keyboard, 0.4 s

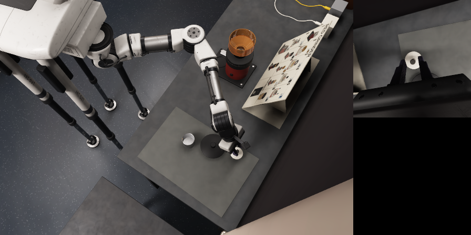R 150 1243 358, 31 93 -21, -55 0 -83, 30. Base. Camera 1324, -8 92 38, 100 8 0

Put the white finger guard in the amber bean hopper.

> f21
